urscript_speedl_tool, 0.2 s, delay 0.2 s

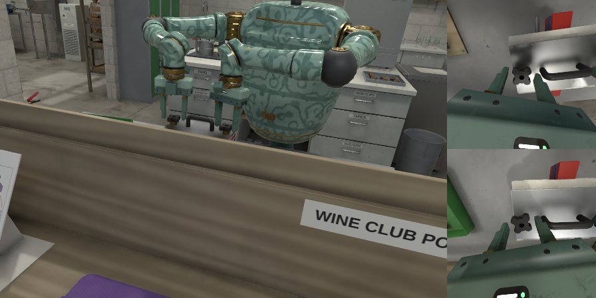R -134 367 1019, 0 100 -1, 100 0 -10, 53. L 34 368 965, -2 100 -2, -80 0 60, 53. Base. Camera 527, 3 42 91, 100 -7 0

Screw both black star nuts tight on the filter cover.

speedl(in_tool([0.006, -0.027, -0.167, 0.04, 0.02, -0.01]), a=5) # right
rq_move(131) # right
speedl(in_tool([-0.012, -0.025, -0.168, 0.00, 0.00, 0.00]), a=5) # left
rq_move(132) # left
set_base([0.000, 0.000, 0.00])
